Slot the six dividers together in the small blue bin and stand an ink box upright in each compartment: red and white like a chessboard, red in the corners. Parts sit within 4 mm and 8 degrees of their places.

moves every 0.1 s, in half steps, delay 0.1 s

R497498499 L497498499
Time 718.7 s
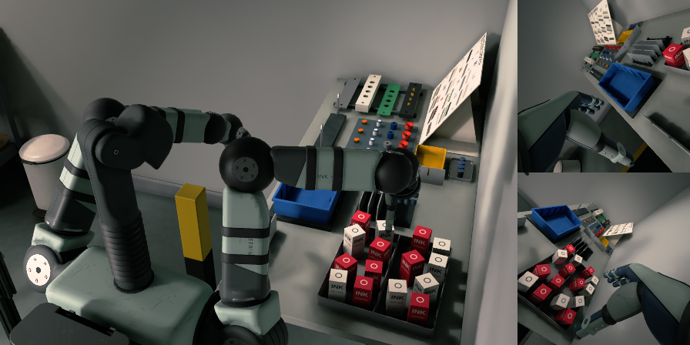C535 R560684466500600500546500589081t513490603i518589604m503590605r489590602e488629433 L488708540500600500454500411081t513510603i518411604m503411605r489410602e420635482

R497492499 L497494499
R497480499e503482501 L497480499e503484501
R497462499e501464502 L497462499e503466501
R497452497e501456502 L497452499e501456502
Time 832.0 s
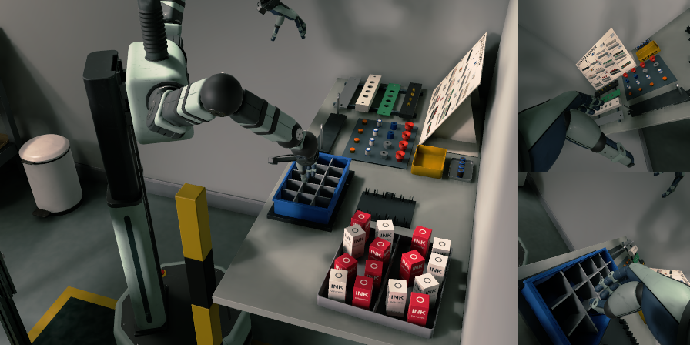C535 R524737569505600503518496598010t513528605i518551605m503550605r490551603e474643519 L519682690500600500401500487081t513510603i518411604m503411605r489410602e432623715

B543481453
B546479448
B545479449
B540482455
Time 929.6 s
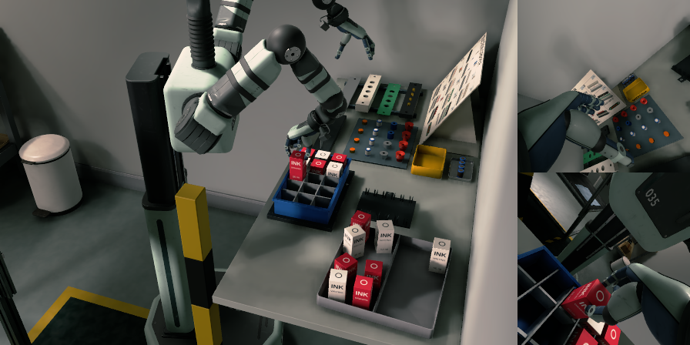C535 R521734594500600501407500536022t513516604i513563605m505538553r492536547e509633559 L565682650500600500401500511081t513510603i518411604m503411605r489410602e487622695

R497516499
R497530499t501518496i502482496
R497540499t501517496i502483496
R497542499i501484496
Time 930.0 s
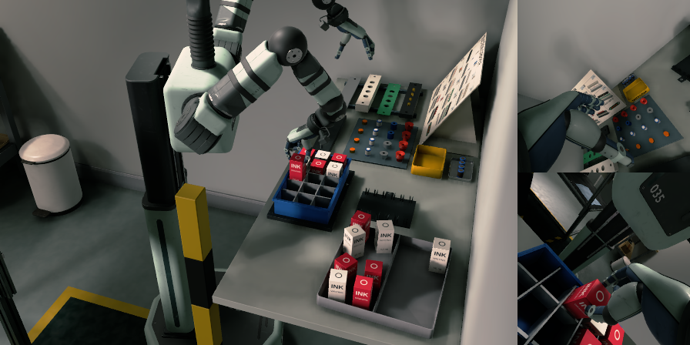C535 R521738594500600501407500536022t513516604i513563605m505538553r492536547e511635561 L565682650500600500401500511081t513510603i518411604m503411605r489410602e487622695

R496534499t501516497i501484497
R496524499t501517496
R497518499
R497516497t501516497
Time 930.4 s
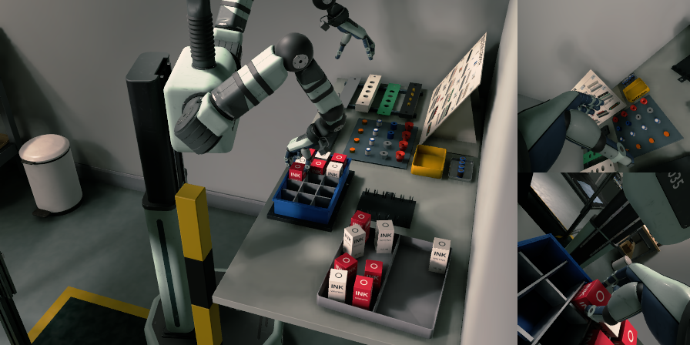C535 R521745594500600501407500536022t513516604i512563605m505538553r492536547e514640563 L566682650500600500401500511081t513510603i518411604m503411605r489410602e487622695

R497510497t501515497i502485497
Rt500514497i502486497
Rt500513497i502487497
hold
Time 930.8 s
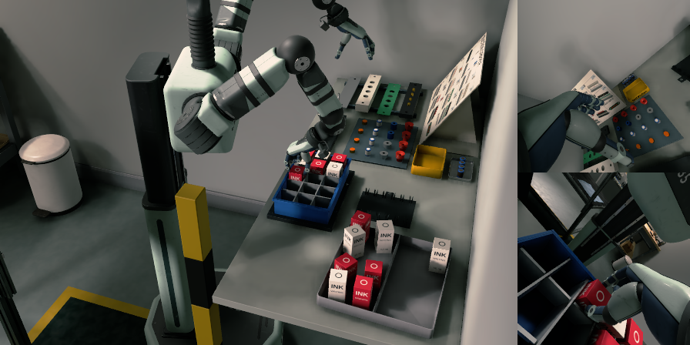C535 R520748594500600501407500536022t513516604i512563605m505538553r492536547e515641564 L565682650500600500401500511081t513510603i518411604m503411605r489410602e487622695

Rt500510498i501490498
Rt500504500i500497500
Rt501500500i500501500
Rt501499500
R497500499501500502500i500501500
Rt500499500
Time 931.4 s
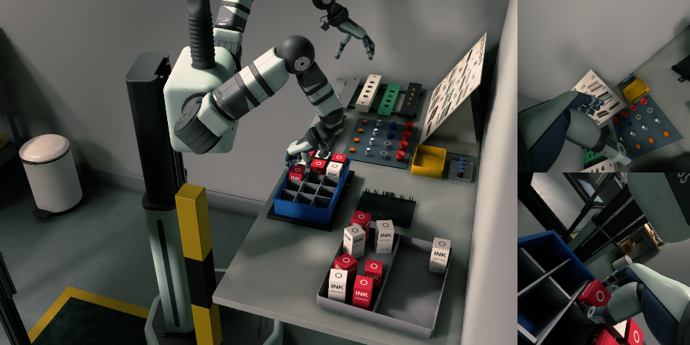C535 R520748594500600501407500536025t513514604i512565605m505538553r492536547e515641564 L565682650500600500401500511081t513510603i518411604m503411605r489410602e487622695

Rt500498500i500502500
hold
R497494499t500499500
R497476499m500499504r500499503e492486488
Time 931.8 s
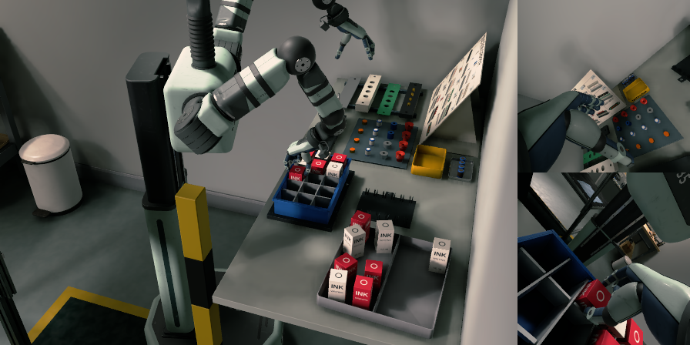C535 R520748594499600501407499536027t513513604i512566605m505538553r492536547e515642564 L565682650500600500401500511081t513510603i518411604m503411605r489410602e487622695

R499456496499502498500i500499500m500498506r500498505e483472480
R500448487499508498500m500499507r500498506
R503452478500516500500m500500505r500499505
R510470467500528500500m500501504r500499504
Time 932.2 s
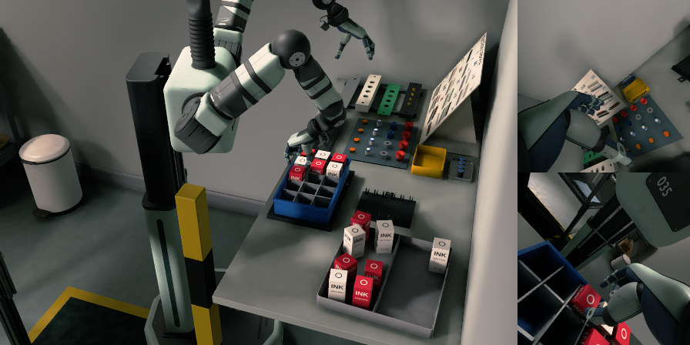C535 R521739593500600501408500540026t513512604i513566605m505536559r492534552e512636560 L565682650500600500401500511081t513510603i518411604m503411605r489410602e487622695

R516488457500536500500
R517498455500538500500
R516500453500538500500m500500501
R514500453500538500500
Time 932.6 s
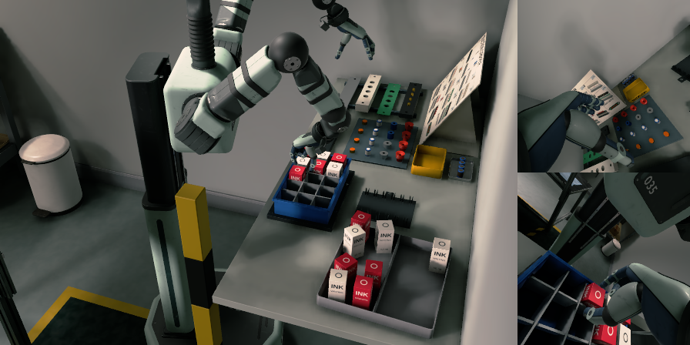C535 R524736584500600501422500562027t513512604i513566605m505537562r492533555e510633549 L566682650500600500401500511081t513510603i518411604m503411605r489410602e487622695

R513498456500538500500
R515498455500538500500
R516498453500538500500
R516500453498540501500
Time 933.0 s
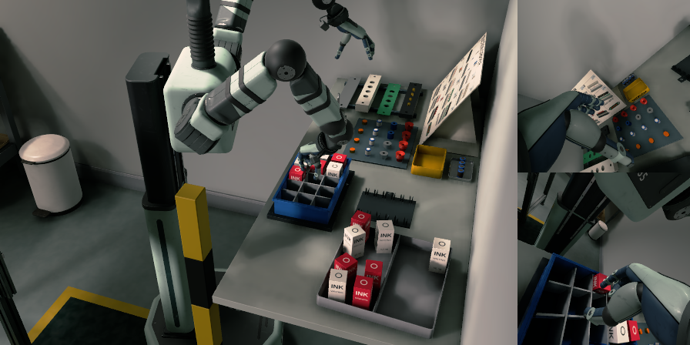C535 R528736574500600501443499582027t513512604i513566605m505537562r492533555e508633537 L565682650500600500401500511081t513510603i518411604m503411605r489410602e487623695

R515500455497538499500
R515498455499538498500
R515498455500538500500
R515498455500538500500
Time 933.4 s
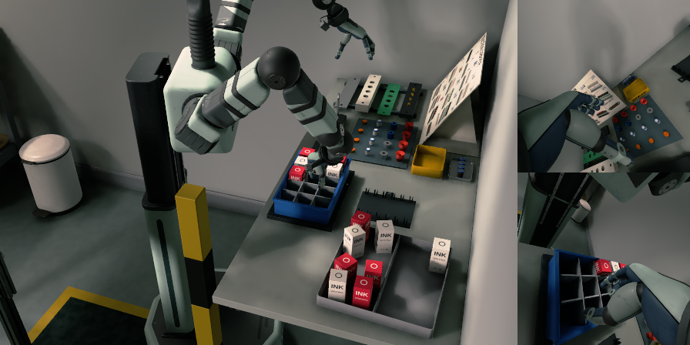C535 R532736564500600500469500595027t513512604i513566605m505537562r492533555e503632527 L565682650500600500401500511081t513510603i518411604m503411605r489410602e487623695

R517500455500540500500
R517500455500540500500
R515498455500538500500
R515498455499538498500
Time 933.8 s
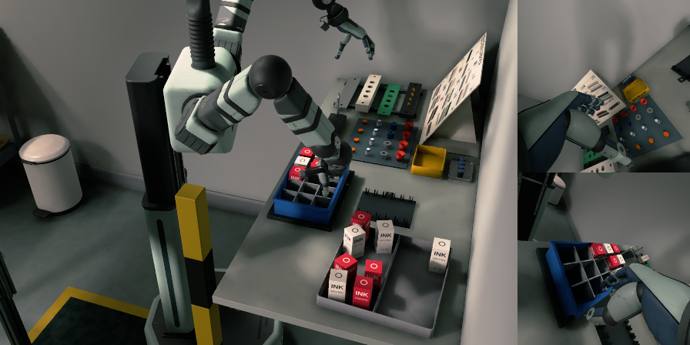C535 R535737555500600500498500600027t513512604i513566605m505537562r492533555e499633518 L565682650500600500401500511081t513510603i518411604m503411605r489410602e487623695

R515498455499538498500
R515498455498538501500
R517498455498538501500e476506470
R517498455500540500500
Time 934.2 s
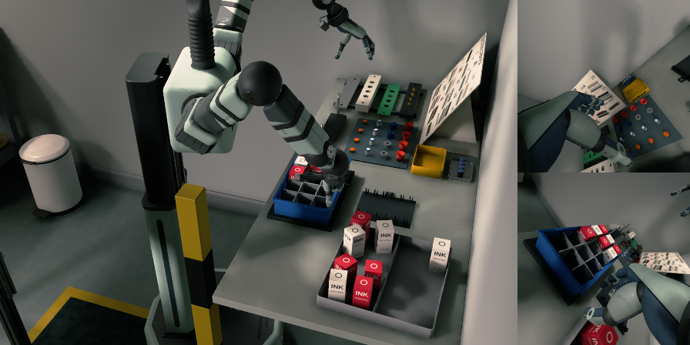C535 R539736545500600500526500597027t513512604i513566605m505537562r492533555e493633512 L565682650500600500401500511081t513510603i518411604m503411605r489410602e487623695

R517500455499540498500
R516498457499538498500
R515498455500538500500
R516498457500538500500
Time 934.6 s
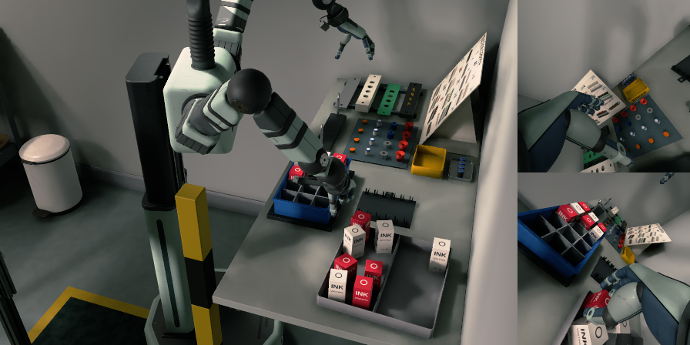C535 R543736535500600500553500585027t513512604i513566605m505537562r492533555e488634506 L565682650500600500401500511081t513510603i518411604m503411605r489410602e487623695

R516498457500538500500
R515498455500538500500
R515498455497538499500
R516498457497538499500
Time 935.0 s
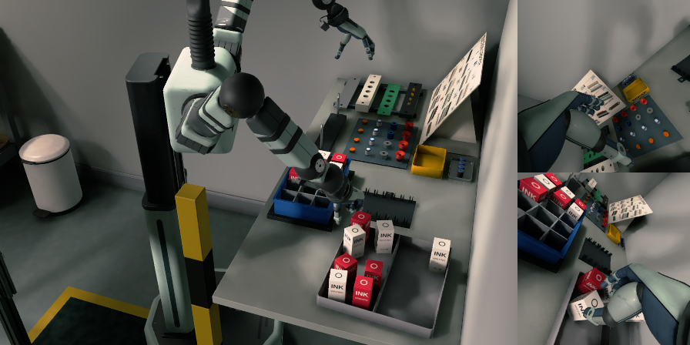C535 R546736525500600500575500566027t513512604i513566605m505537562r492533555e484635503 L565682650500600500401500511081t513510603i518411604m503411605r489410602e487623695

R516498457500540500500
R518498457500540500500
R517498455500538500500
R515498455499538498500
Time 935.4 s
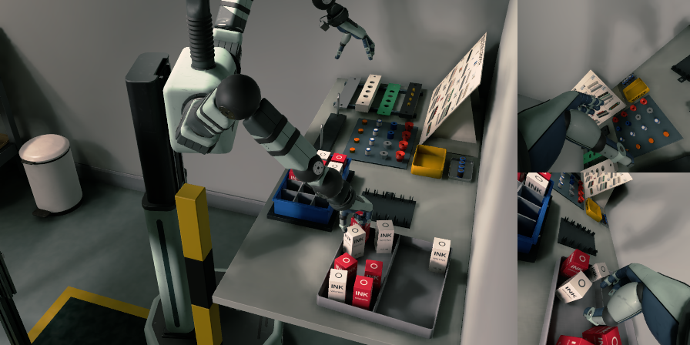C535 R550736516500600500589500545027t513512604i513566605m505537562r492533555e482635502 L565682650500600500401500511081t513510603i518411604m503411605r489410602e487623695

R515498455499538498500
R516498457500538500500
R516500457498538501500
R516498457498538501500
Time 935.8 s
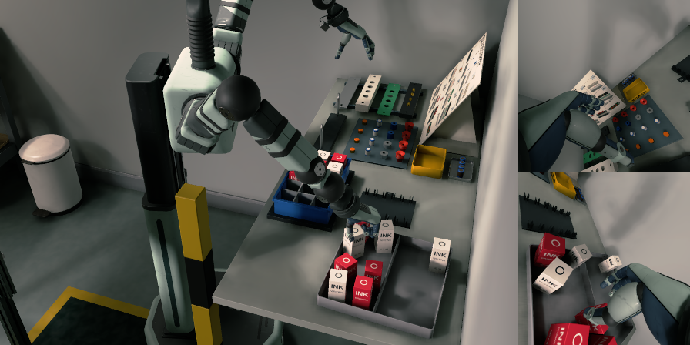C535 R554736505500600501599500514027t513512604i513566605m505537562r492533555e482635501 L565682650500600500401500511081t513510603i518411604m503411605r489410602e487623695

R516498457500538500500
R514500460499538498500
R513504462499534498500
R510514472500526500500e520516496
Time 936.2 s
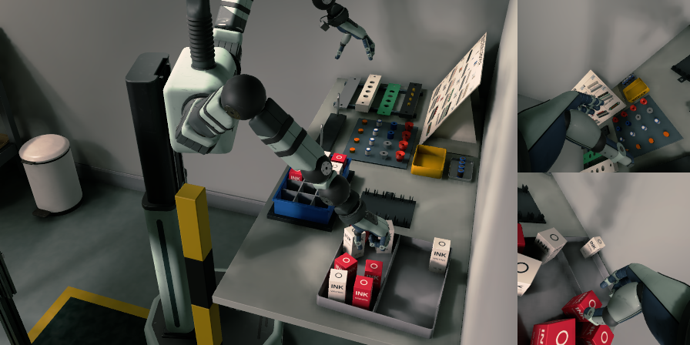C535 R557737496500600500599500486027t513512604i513566605m505537562r492533555e485636503 L565682650500600500401500511081t513510603i518411604m503411605r489410602e487623695

R505524482500516500500
R502518493500508500500
hold
hold
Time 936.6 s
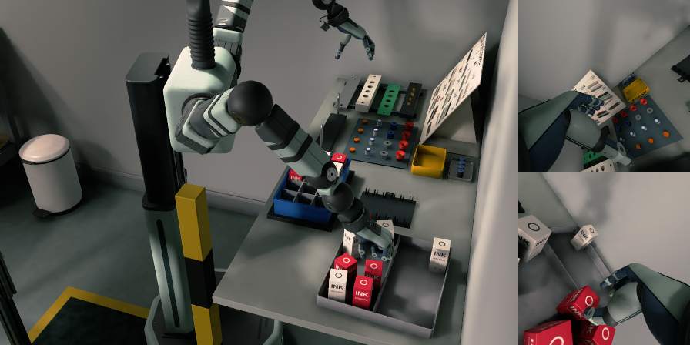C535 R559741492500600501597500475027t513512604i513566605m505537562r492533555e488639502 L565682650500600500401500511081t513510603i518411604m503411605r489410602e487622695

hold
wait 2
R497498503
hold
hold
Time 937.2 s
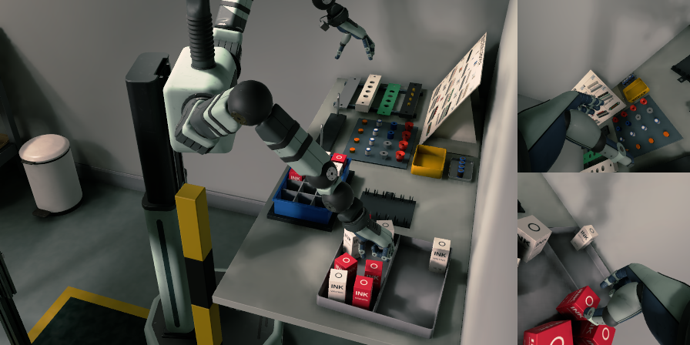C535 R559740492500600500597500475027t513512604i513566605m505537562r492533555e488638502 L565682650500600500401500511081t513510603i518411604m503411605r489410602e487622695

R499498503
hold
R498500501t500499500i500502500
R497514497t500497500i500503500
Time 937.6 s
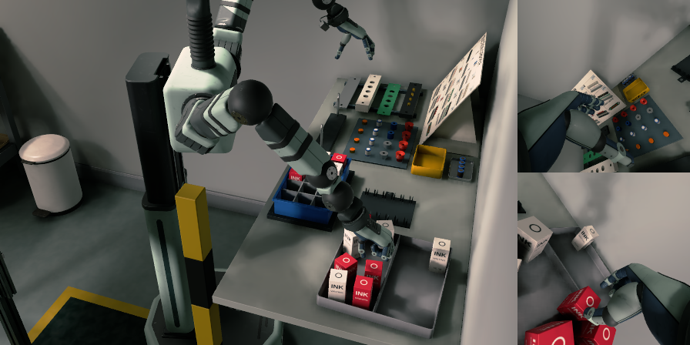C535 R559740493500600500597500475027t513512604i513566605m505537562r492533555e488638502 L565682650500600500401500511081t513510603i518411604m503411605r489410602e487622695

R494528496
R495534497
R496532499
R498520501
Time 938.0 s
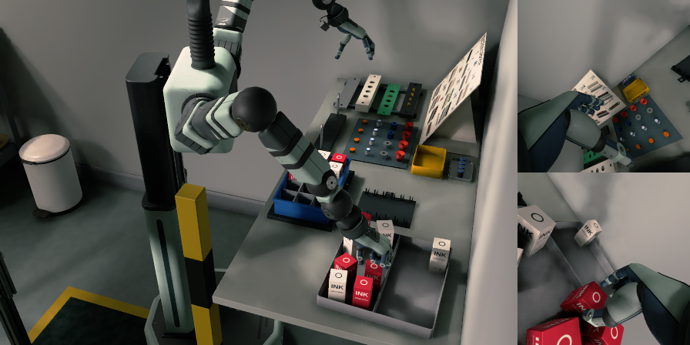C535 R558747492499600500597501475030t513510604i512569605m505537562r492533555e490642501 L565682650500600500401500511081t513510603i518411604m503411605r489410602e487622695

hold
hold
hold
Rt500504500i500497500
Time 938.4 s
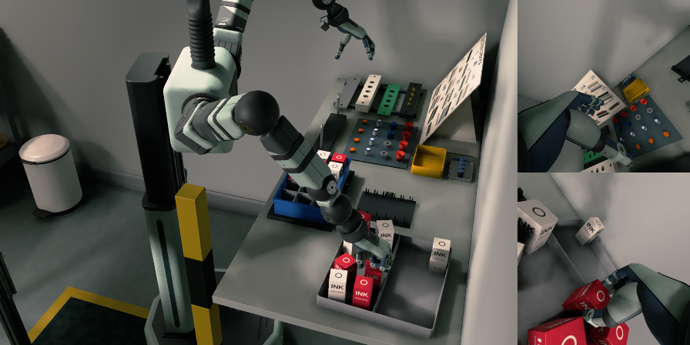C535 R558748492500600500597500475031t513510604i512569605m505537562r492533555e491643500 L565682650500600500401500511081t513510603i518411604m503411605r489410602e487622695

Rt500506500i500495500
hold
Rt500505500i500495500
Rt500506499i501493499
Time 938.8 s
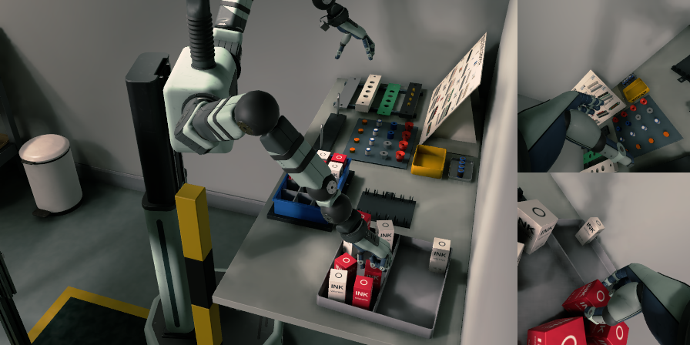C535 R558748492500600500597500475025t513514604i512565605m505537562r492533555e491643500 L565682650500600500401500511081t513510603i518411604m503411605r489410602e487622695

Rt502522495i503477494m500500498r500501498
Rt503536487i505464486m500500497r500500497
Rt504538485i506463484
Rt504536486i505465485m500500497r500500498
Rt503532488i504469488m500500497r500500498
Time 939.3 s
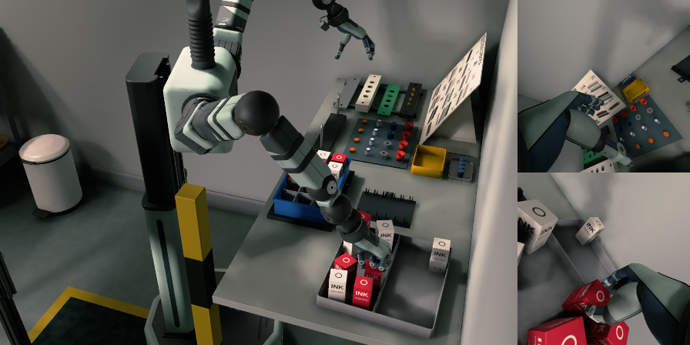C535 R558748492500600500597500475021t513516604i512562605m505537559r492534553e491643500 L565682650500600500401500511081t513510603i518411604m503411605r489410602e487622695

Rt502526492i504474492r500500498
Rt501519495i503481495m500500497r500500498
Rt501514497i503486497r500500498
Rt500510498i502489498m500500498r500500498
R498486501t500508499i502492499m500500498r500501498
